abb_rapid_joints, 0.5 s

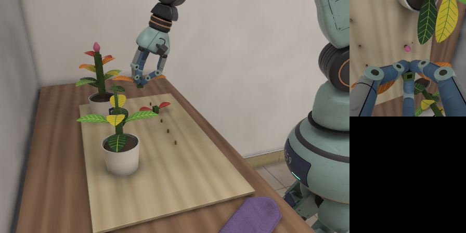R joints 15 12 106 15 36 -6, 514 -109 222, 35 3 -94, 89 -33 32, 13, tips 0 -6 147, 7 7 147, -23 15 147. Torso joints 278. Base. Camera 496 677 499, -9 -89 -45, -100 10 0
MoveAbsJ [15.3,12.0,105.7,14.8,36.2,-6.1], vmax, fine, tool0;
g_MoveTo 12.8;
Set_thumb [0.0,-5.8,146.7];
Set_index [7.1,7.1,146.8];
Set_middle [-22.8,15.3,146.7];
Set_torso [278.3];
Set_base [0.0,0.0,0.0];

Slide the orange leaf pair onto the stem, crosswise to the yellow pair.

MoveAbsJ [1.6,11.2,94.5,0.5,45.6,25.1], vmax, fine, tool0;
g_MoveTo 0.0;
Set_thumb [0.0,-3.3,145.5];
Set_index [4.3,6.9,145.8];
Set_middle [-18.6,12.7,145.2];
